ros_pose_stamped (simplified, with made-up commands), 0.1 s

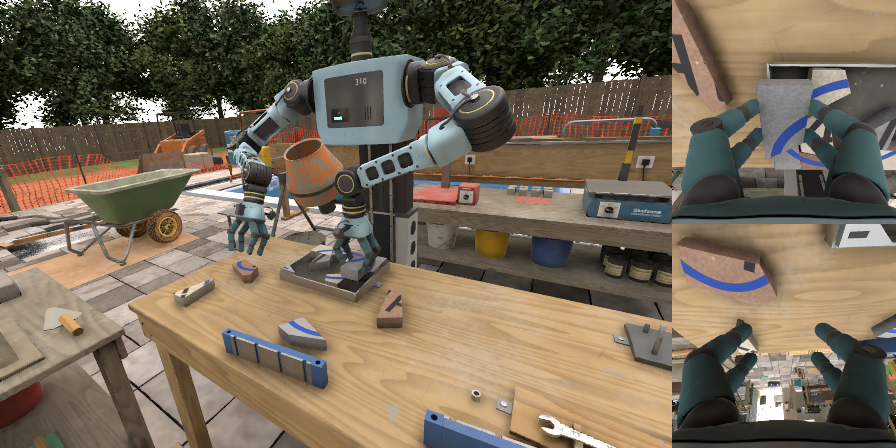R 434 -196 117, 46 6 -89, 0 100 7, 64, tips 19 -41 131, 19 40 131, -19 40 131, -19 -40 131. L 319 108 88, 0 0 -100, 0 -100 0, 44, tips 19 30 130, 19 -30 131, -19 -30 131, -19 28 131. Base. Camera 943 489 458, -77 -54 -33, -55 83 -7
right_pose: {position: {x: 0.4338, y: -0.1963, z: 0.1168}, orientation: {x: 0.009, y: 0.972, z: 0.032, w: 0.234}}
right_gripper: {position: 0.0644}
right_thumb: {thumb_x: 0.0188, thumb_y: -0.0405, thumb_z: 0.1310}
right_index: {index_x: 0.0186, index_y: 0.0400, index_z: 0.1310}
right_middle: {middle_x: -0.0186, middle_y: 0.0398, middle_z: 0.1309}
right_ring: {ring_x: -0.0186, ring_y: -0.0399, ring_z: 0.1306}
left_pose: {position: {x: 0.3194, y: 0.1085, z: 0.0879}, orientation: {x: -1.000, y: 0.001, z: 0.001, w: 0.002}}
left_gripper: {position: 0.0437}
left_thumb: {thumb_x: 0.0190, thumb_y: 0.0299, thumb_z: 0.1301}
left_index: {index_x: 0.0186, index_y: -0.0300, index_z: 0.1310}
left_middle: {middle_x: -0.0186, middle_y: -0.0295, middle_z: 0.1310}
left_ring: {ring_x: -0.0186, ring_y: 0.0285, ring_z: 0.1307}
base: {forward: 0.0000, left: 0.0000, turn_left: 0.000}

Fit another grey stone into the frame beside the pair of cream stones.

right_pose: {position: {x: 0.4912, y: -0.2437, z: 0.1150}, orientation: {x: 0.018, y: 0.968, z: -0.002, w: 0.250}}
right_gripper: {position: 0.0651}
right_thumb: {thumb_x: 0.0188, thumb_y: -0.0408, thumb_z: 0.1310}
right_index: {index_x: 0.0186, index_y: 0.0405, index_z: 0.1310}
right_middle: {middle_x: -0.0186, middle_y: 0.0403, middle_z: 0.1309}
right_ring: {ring_x: -0.0186, ring_y: -0.0404, ring_z: 0.1306}
left_pose: {position: {x: 0.3265, y: 0.1004, z: 0.0785}, orientation: {x: -1.000, y: 0.006, z: -0.002, w: 0.000}}
left_gripper: {position: 0.0293}
left_thumb: {thumb_x: 0.0188, thumb_y: 0.0000, thumb_z: 0.1183}
left_index: {index_x: 0.0186, index_y: 0.0153, index_z: 0.1073}
left_middle: {middle_x: -0.0186, middle_y: 0.0157, middle_z: 0.1073}
left_ring: {ring_x: -0.0186, ring_y: -0.0154, ring_z: 0.1080}
base: {forward: 0.0002, left: 0.0000, turn_left: 0.000}
